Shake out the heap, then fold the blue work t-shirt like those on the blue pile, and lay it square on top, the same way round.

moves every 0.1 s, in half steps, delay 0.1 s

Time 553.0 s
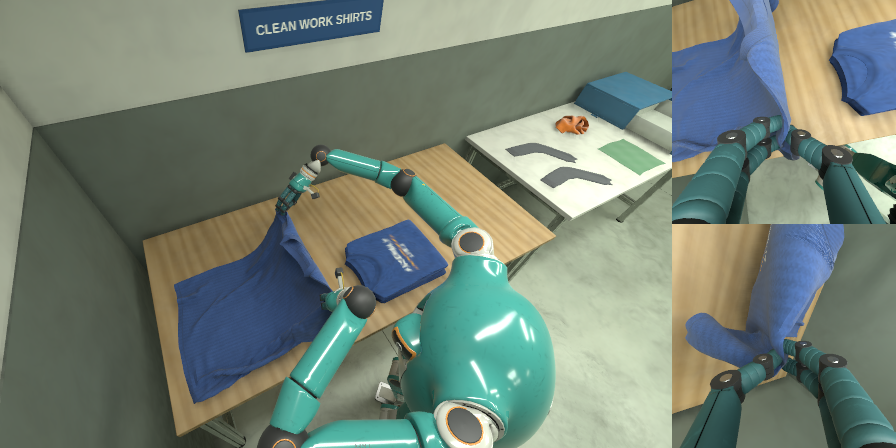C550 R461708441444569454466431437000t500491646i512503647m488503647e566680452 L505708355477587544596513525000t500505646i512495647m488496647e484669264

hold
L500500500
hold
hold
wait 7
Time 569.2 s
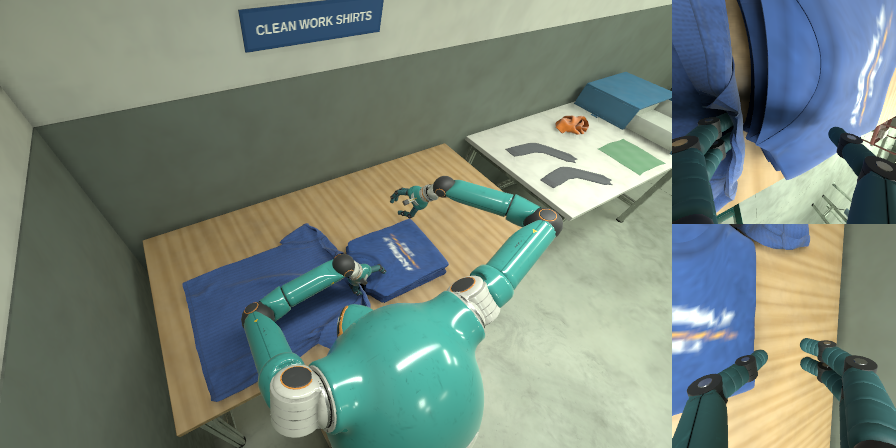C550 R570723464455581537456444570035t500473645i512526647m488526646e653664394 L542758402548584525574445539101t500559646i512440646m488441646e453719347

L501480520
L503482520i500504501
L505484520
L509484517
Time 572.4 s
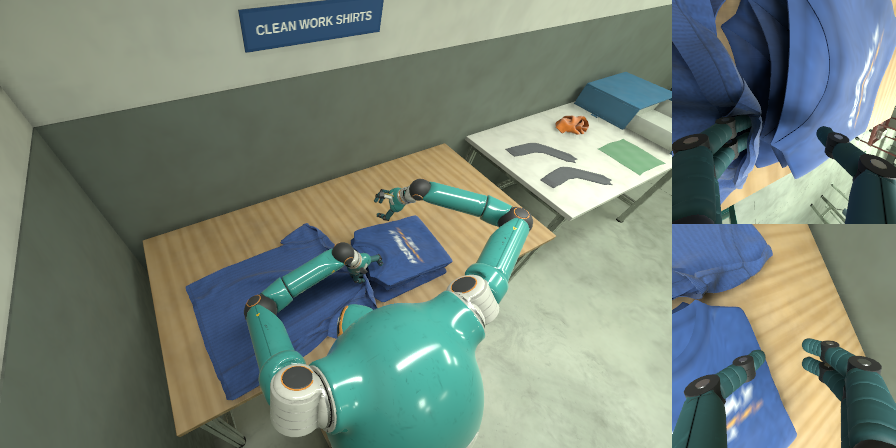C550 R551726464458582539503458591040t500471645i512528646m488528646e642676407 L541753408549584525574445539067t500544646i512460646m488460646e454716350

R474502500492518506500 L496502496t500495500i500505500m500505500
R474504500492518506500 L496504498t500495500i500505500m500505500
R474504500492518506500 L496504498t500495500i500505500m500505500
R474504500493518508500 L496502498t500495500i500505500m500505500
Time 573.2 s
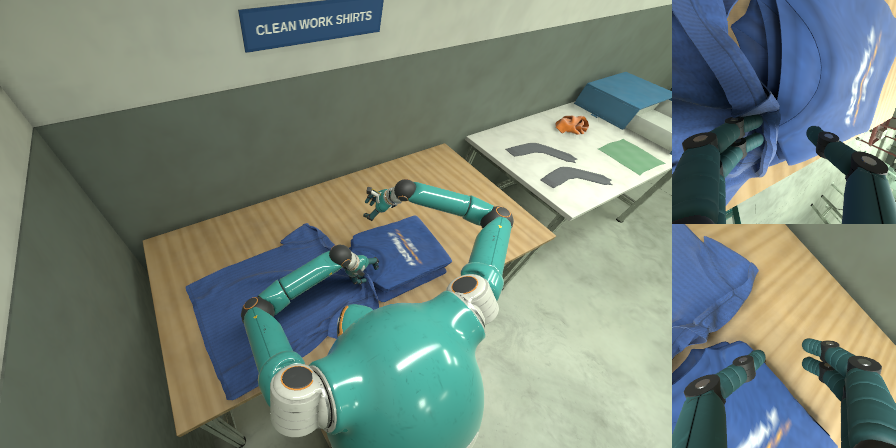C550 R539728464461583540531471590040t500471645i512528646m488528646e632683413 L539755407549584525574445539045t500532646i512470647m488471647e452717348

R474504500492518506500 L496504498t500495500i500505500m500505500
R474504500492518506500 L496502496t500495500i500505500m500505500
R474504500490518507500 L496502496t500495500i500505500m500505500
R474502500490518507500e477504509 L496504498t500495500i500505500m500505500
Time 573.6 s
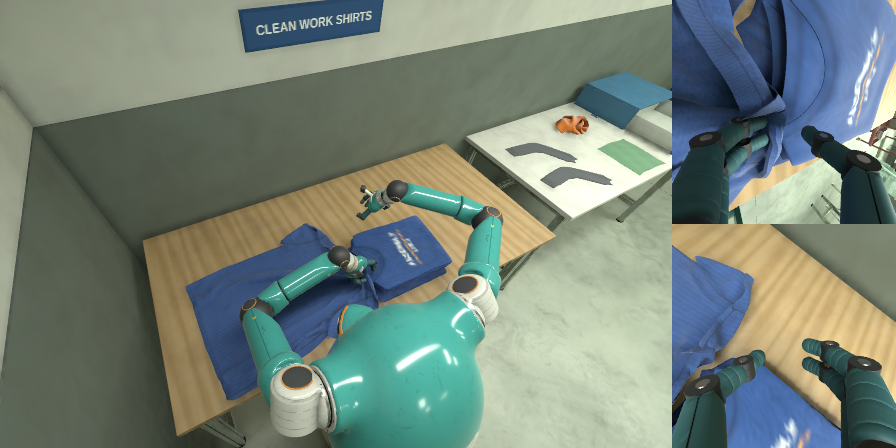C550 R534729464462583540545479587040t500471645i512528646m488528646e627686416 L537755407549584525574445539034t500526646i512475647m488476647e451717347

R474504498492516506500 L496504498t500495500i500505500m500505500
R474504500492516506500 L494502496t500495500i500505500m500505500
R474504500492518506500 L496504496t500495500i500505500m500505500
R474502500493518508500 L496504498t500495500i500505500m500505500
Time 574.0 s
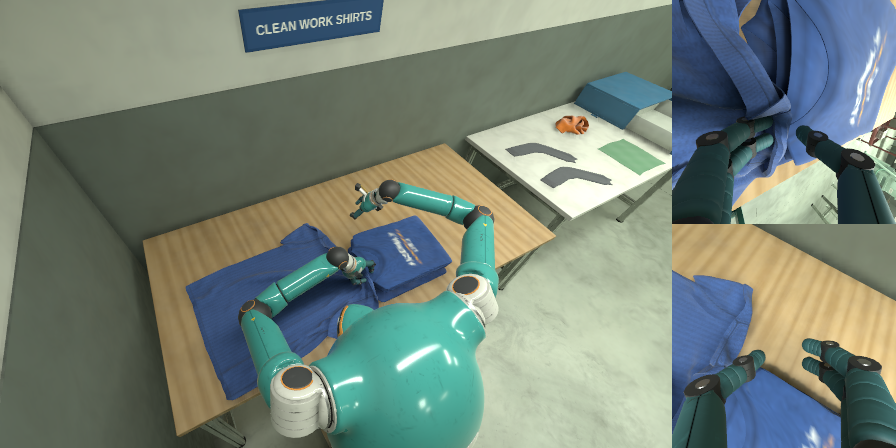C550 R528729464463584540557486581040t500471645i512528646m488528646e621687418 L537756406549584525574445539022t500520646i512481647m488482647e450717346

R476504500492518506500 L494504498t500495500i500505500m500505500
R476504500492518506500 L494504496t500495500i500505500m500505500
R474502500492518506500 Lt500495500i500505500m500505500
R476502500492516506500 L498502498t500495500i500505500m500505500
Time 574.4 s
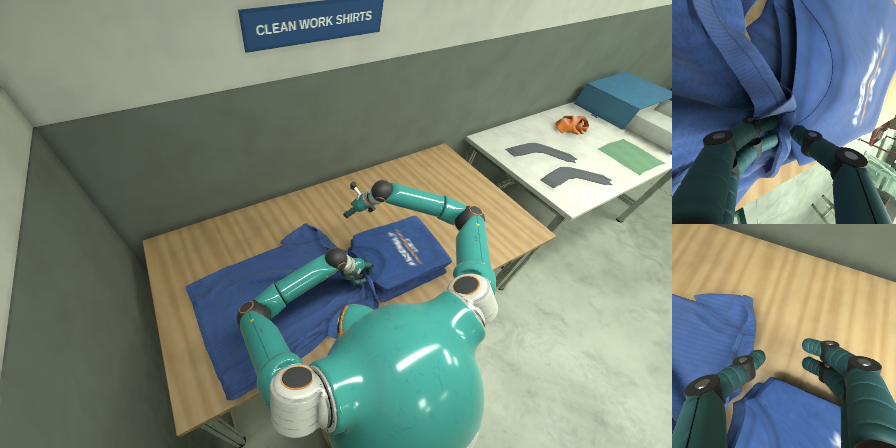C550 R523730464464584540568494573040t500471645i512528646m488528646e615690420 L535757406549584525574445539011t500515646i512486647m488487647e449718345

R480502499494512506500 Lt500495500i500505500m500506500
R486502499494510504500 L500500500t500495500i500506500m500506500
R490502501496508502500 Lt500494500i500506500m500506500
Lt500494499i500507499m500507499
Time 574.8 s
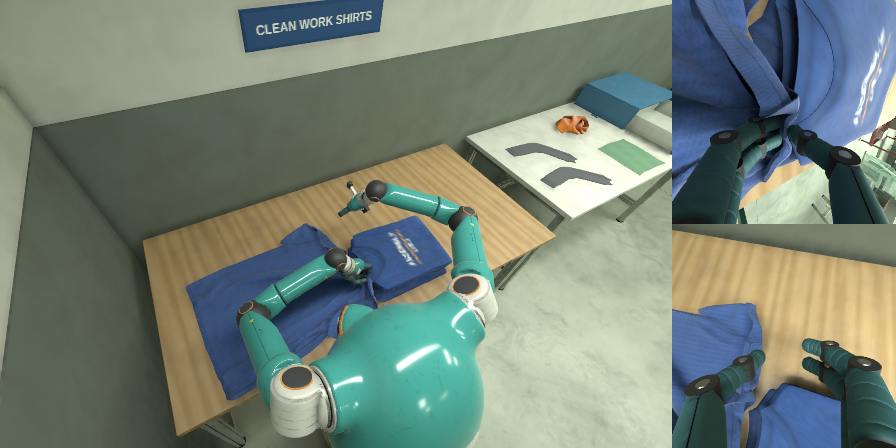C550 R519731464465585539574500567040t500471645i512528646m488528646e611691420 L535757405549584525574445539003t500511646i512490648m488491648e449718345

Lt500493499i500508499m500508499
Lt500498499i500508499m500509498
Lt500497498i500504498m500506497
Lt500485493i500513494m500514493
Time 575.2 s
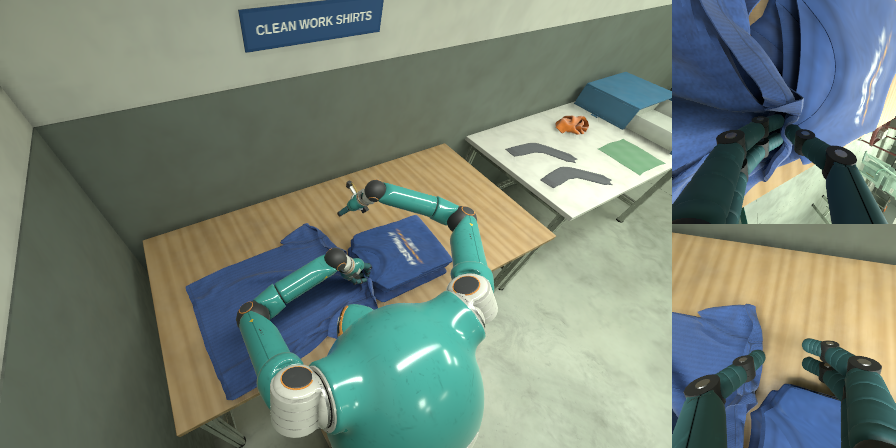C550 R519731464465585539574500567040t500471645i512528646m488528646e611691420 L535757405549584525574445539001t500511647i512493649m488493649e449718345

Lt500474486i500520489m500521489
Lt500469481i500525486m500527485
hold
Lt500471482
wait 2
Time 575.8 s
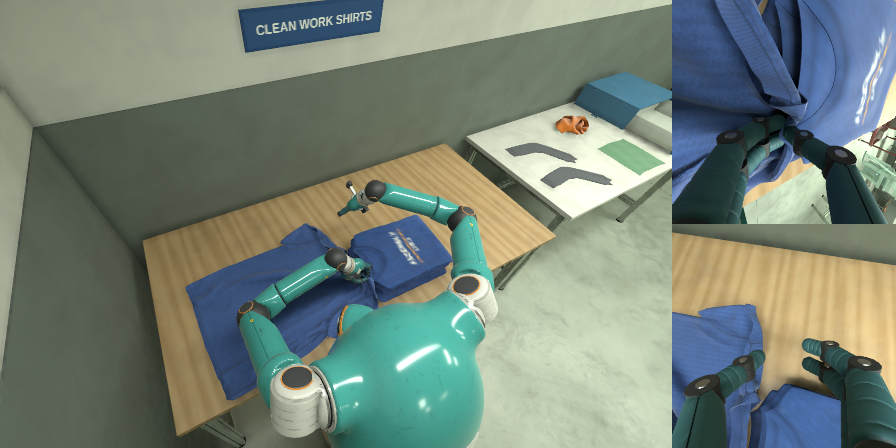C550 R519731464465585539574500567040t500471645i512528646m488528646e611691420 L535757405549584525574445539000t500507646i512494648m488494648e449718345

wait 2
R498504496 L500500500500500504500
R496508494498502498500 L500498500501500508500
R491514491498504496500 L502496498503500512500
R489516487498506494500 L502496496503498516500
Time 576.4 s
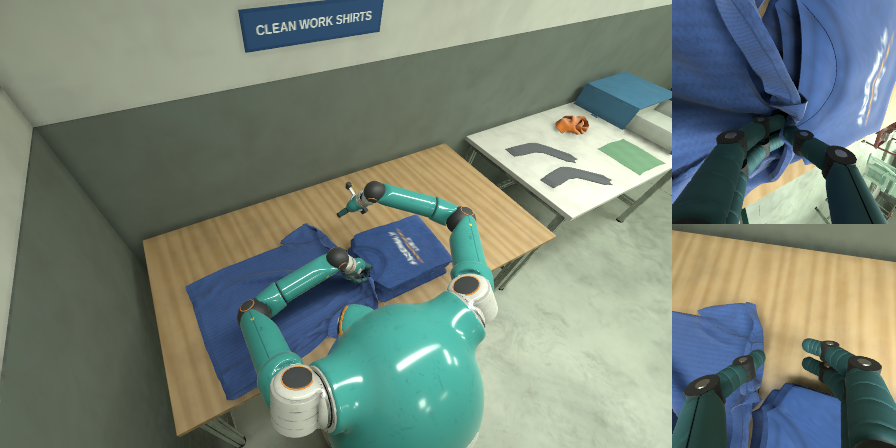C550 R518732463466586539575499566040t500471645i512528646m488528646e609692421 L535757405544586526577449539000t500507646i512494648m488494648e450716347

R489522483498508492500 L500494496501496520500
R487524481498508492500 L502494498502496524500
R487526481495508490500 L502496498502498524500
R487526481495508490500 L502494496502498524500
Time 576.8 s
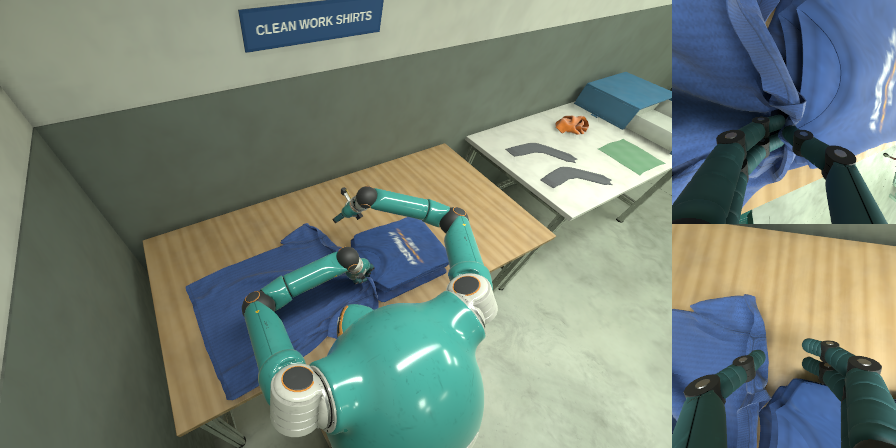C550 R515738458474589538579496562040t500471645i512528646m488528646e604694421 L535755405529591528583461540000t500507645i512494648m488494648e454711352

R485526481498508492500 L502494496502498524500
R485524481498508492500 L502494498504496524500
R487524479495508490500e468502502 L502496496502496526500
R485524479495508490500 L502496496502498526500
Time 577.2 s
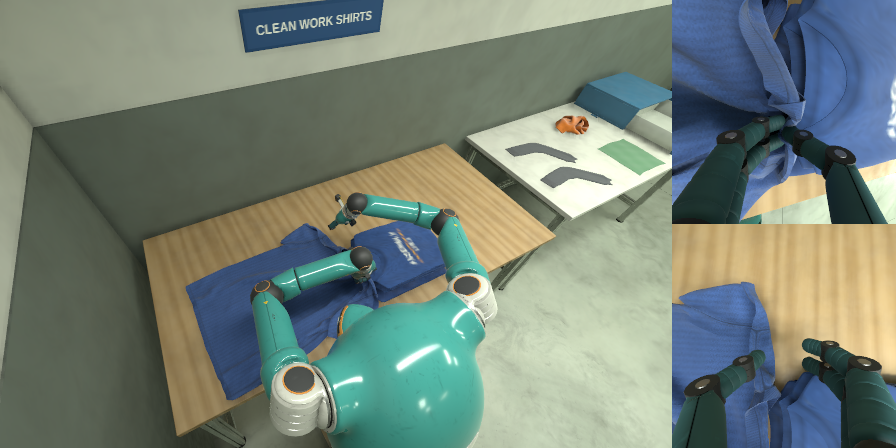C550 R512743454482591537582493557040t500471645i512528646m488528646e597696422 L535754404511595530588477541000t500507645i512494648m488494648e461705357

R485526481498508492500 L502496496502498524500
R487526481498508492500 L500494496502498524500
R487526481496508492500 L500494496502498524500
R485524481495508490500 L502496498504496524500
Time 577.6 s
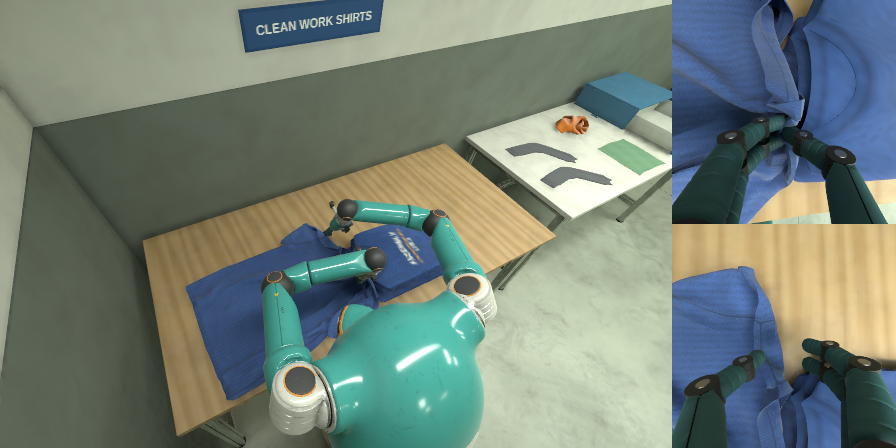C550 R510749450490593535585489552040t500471645i512528646m488528646e590698421 L535753403493595532590492542000t500507645i512494648m488494648e469700362

R485526481495508490500 L502498498504496524500
R487526481498508492500 L502496496502498524500
R489524483498508492500 L502496496501498522500
R489520485498506494500 L502496498501498518500e533476512
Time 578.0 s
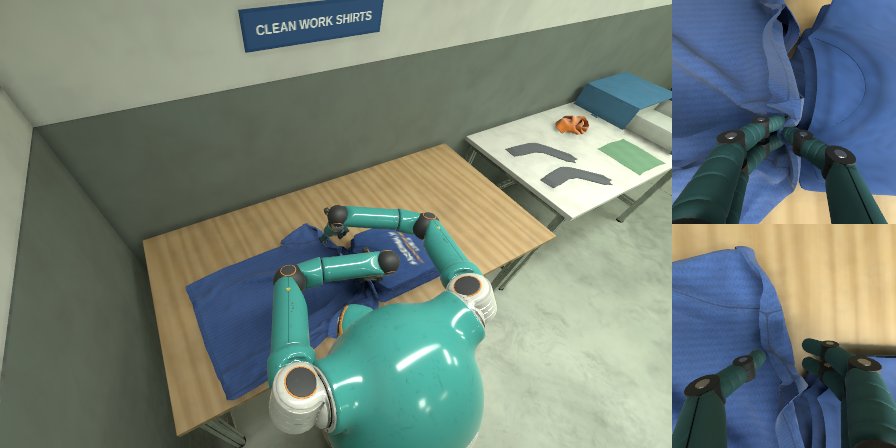C550 R507754446499594533587484547040t500471645i512528646m488528646e582700420 L534752403476591533589507544000t500507645i512494648m488494648e477697364

R491514489498504496500 L502498498501498514500
R496510492498502496500 L500498498501498510500e518478507
R496504496 L500500500500500506500
hold
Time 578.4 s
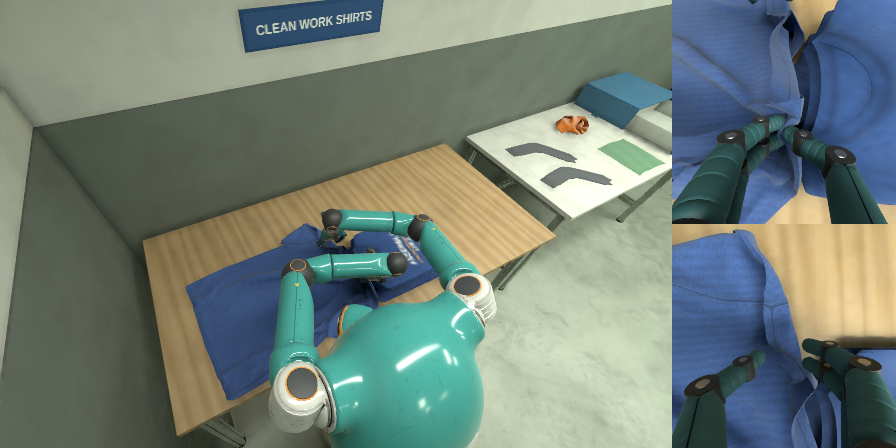C550 R505756444502595532587483546040t500471645i512528646m488528646e579701419 L534752403469589534588514545000t500507645i512494648m488494648e481692366

hold
hold
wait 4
R500504500
R500508502500502500500
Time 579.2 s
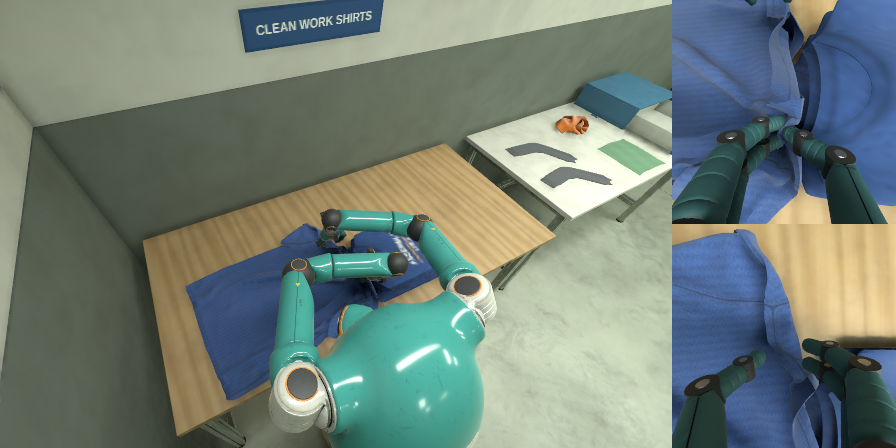C550 R505757444502595532587483546040t500471645i512528646m488528646e579701419 L534752403469589533588514545000t500507645i512494648m488494648e481692366

R498514504
R496518504
R496522504
R496524504
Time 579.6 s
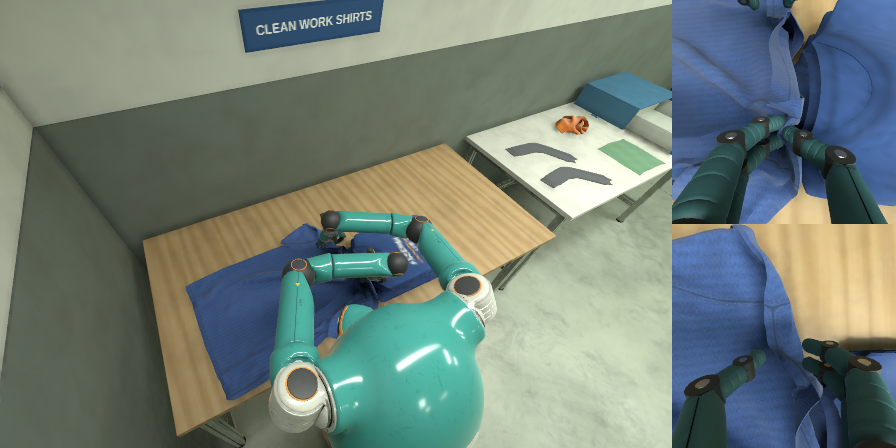C550 R505760445502595532588483545040t500471645i512528646m488528646e578703418 L534752403469589533588514545000t500507645i512494648m488494648e481692366

R494524506
R494524506502500500500
R496520504
R496518504e494500498
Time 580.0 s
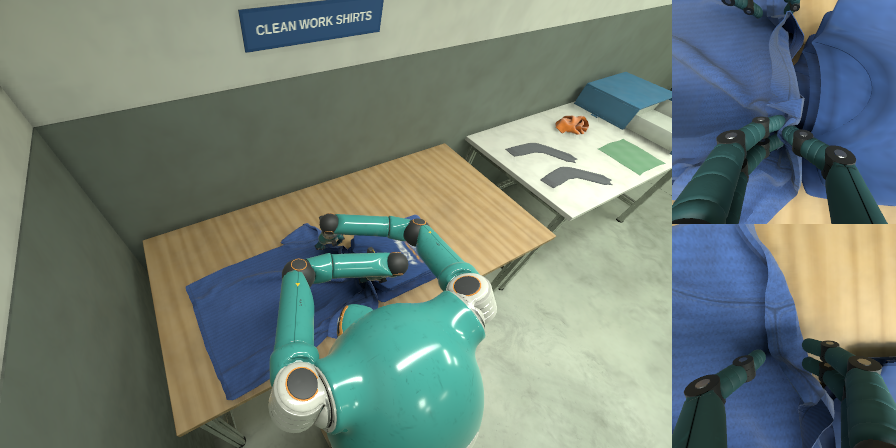C550 R504766446502595533587483545040t500471645i512528646m488528646e577706417 L534752403469589533588514545000t500507645i512494648m488494648e481692366

R496514504
R498508502
R500506502 L500500498
hold
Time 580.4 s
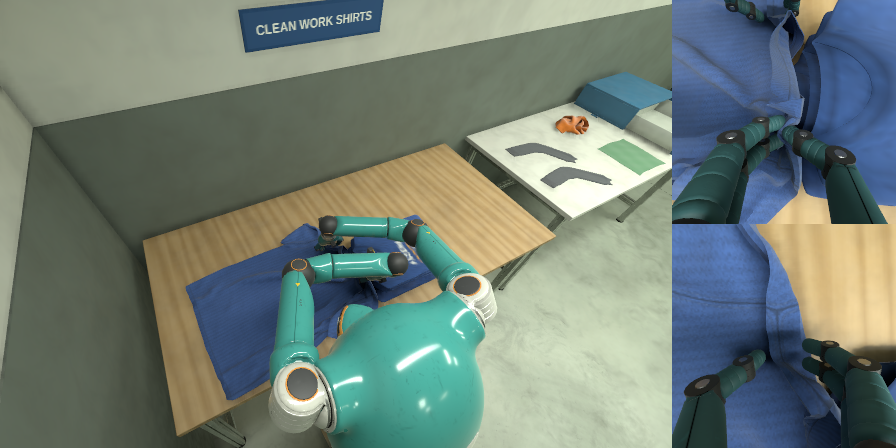C550 R503768447502595533587483545040t500471645i512528646m488528646e576706417 L534752402469589533588514545000t500507645i512494648m488494648e481692366

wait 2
Rt500503500i500497500m500497500
Rt500505500i500496500m500495500
Ri500496500
Rt500505500i500496500m500495500
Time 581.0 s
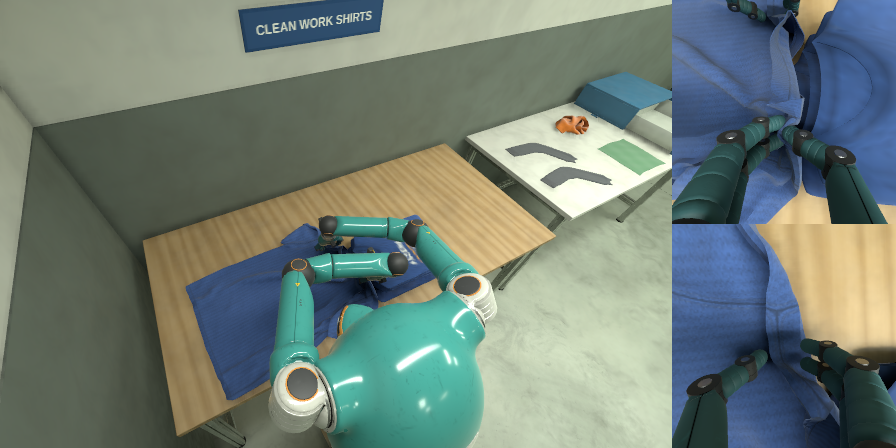C550 R503768447502595533587483545032t500475645i512525646m488524646e576706417 L534752402469589533588514545000t500507645i512494648m488494648e481692366

Rt500505500i500496500m500495500
Rt500505500i500496500m500495500
Rt500505500i500496500m500495500
Rt500505500i500496500m500495500
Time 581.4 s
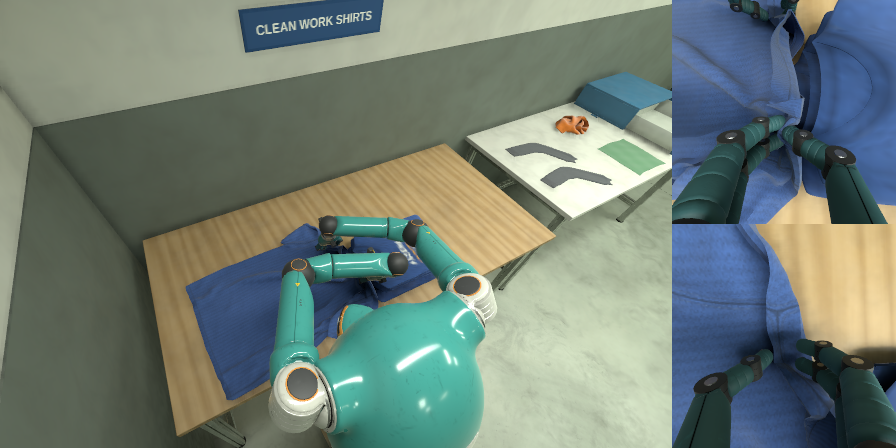C550 R503768447502595533587483545022t500480645i512520646m488519646e576706417 L534752402469589533588514545000t500507645i512494648m488494648e481692366

Rt500505500i500496500m500495500
Rt500505500i500496500m500495500
Rt500505500i500496500m500495500
Rt500505500i500496500m500495500
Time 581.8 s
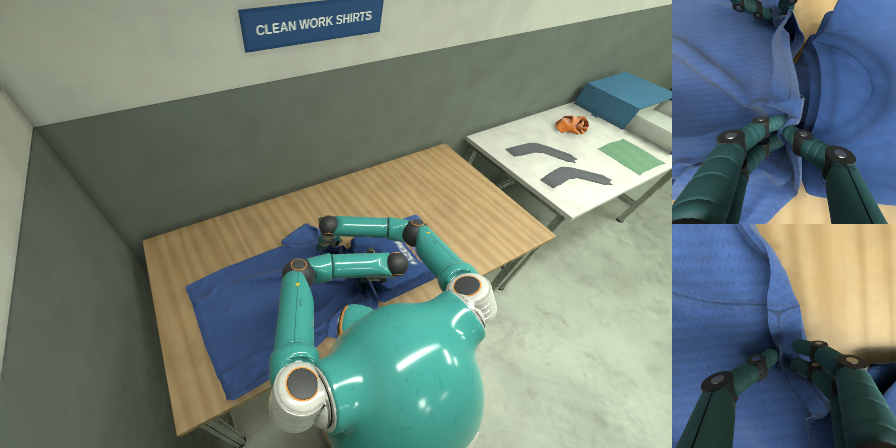C550 R503768447502595533587483545011t500486645i512516646m488513647e576706417 L534752402469589533588514545000t500507645i512494648m488494648e481692366

Rt500505500i500496500m500495500
Rt500505500i500496500m500495500
Rt500505500i500496500m500495500
Rt500505500i500496500m500495500
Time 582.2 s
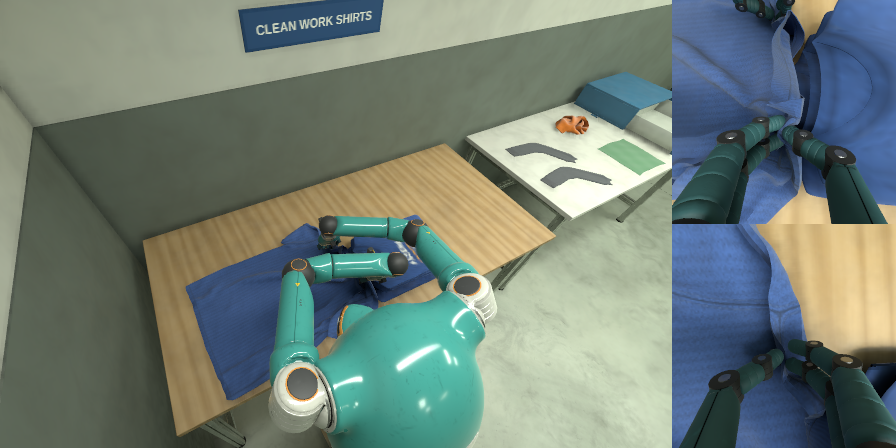C550 R503768447502595533588483545000t500492645i512511646m488508647e576706417 L534752402469589533588514545000t500507645i512494648m488494648e481692366

Rt500505500i500496500m500495500
Rt500505500i500496500m500494499
Rt500505499i500495500m500493499
Rt500502499i500495500m500496499
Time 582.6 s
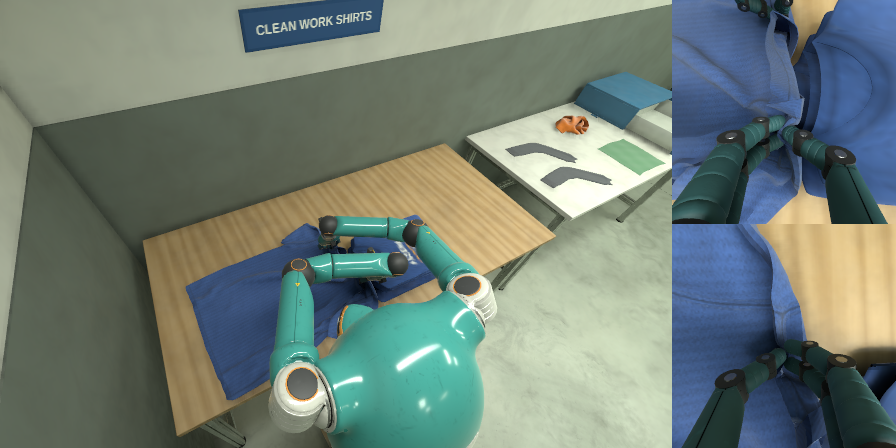C550 R503768447502595533587483545000t500494647i512507647m488507648e576706417 L534752402469589533588514545000t500507645i512494648m488494648e481692366

Ri500495500
Ri500495500
Rt500507497i500497499m500492497
Rt500518491i500490494m500484492
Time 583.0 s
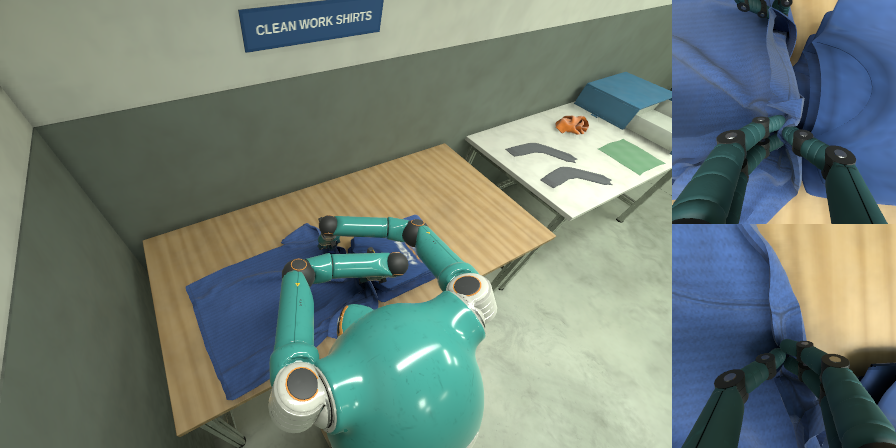C550 R503768447502595533587483545000t500493647i512503647m488506648e576706417 L534752402469589533588514545000t500507645i512494648m488494648e481692366

Rt500527483i500483489m500476487
Rt500530480i500482488m500473485
Rt500529481i500485491
hold
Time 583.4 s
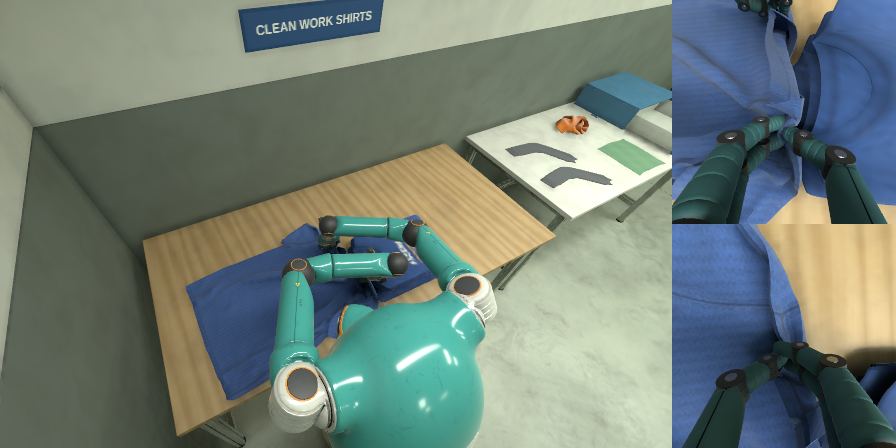C550 R503768447502595533587483545000t500496645i512497643m488506648e576706417 L534752402469589533588514545000t500507645i512494648m488494648e481692366

Rt500527482i500487493
hold
hold
hold
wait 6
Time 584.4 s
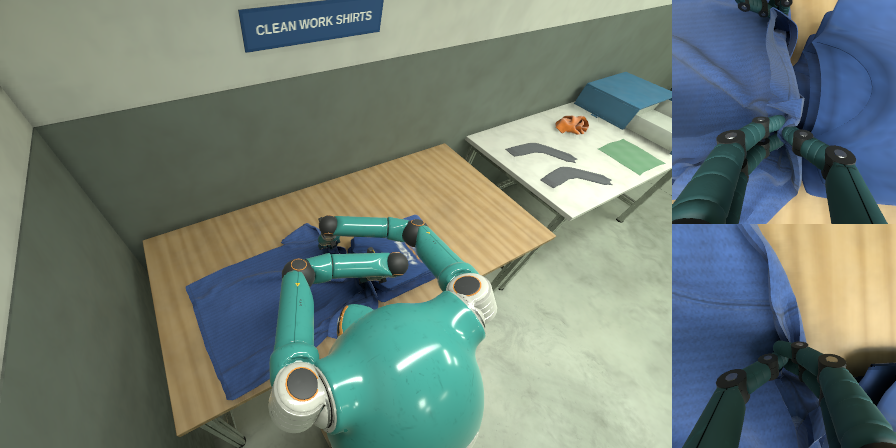C550 R503768447502595533588483545000t500497645i512497643m488506648e576706417 L534752402469589533588514545000t500507645i512494648m488494648e481692366

hold
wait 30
R500494500498500502500 L500498500e500490504
R502486500496500506500 L500494500e502480506
R504476502495500512500 L502492498500500502500e504478504
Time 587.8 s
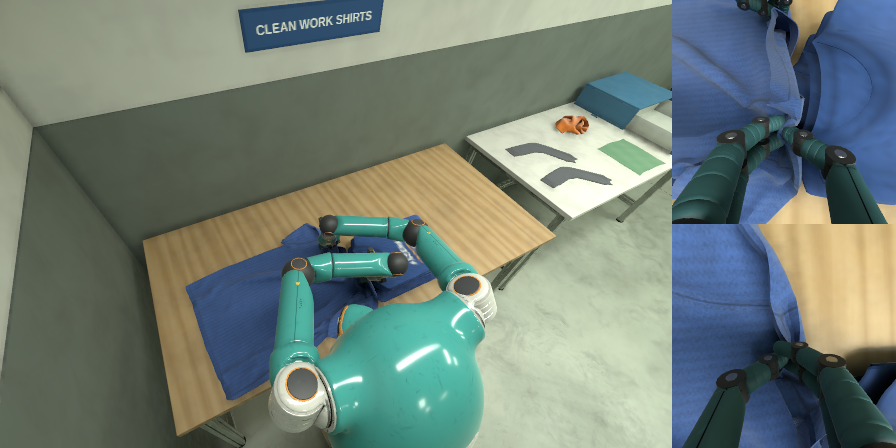C550 R503767446500595531588485545000t500497645i512497643m488506648e577705418 L534751402469589533588514545000t500507645i512494648m488494648e481690366

R506470502493500516500 L502488498498500502500e508478503
R508468501491500519500 L502488498498500504500e508482503
R508466503489500523500 L502488498498500504500e508488503
R508464505489500523500 L502488498498500504500e510486501
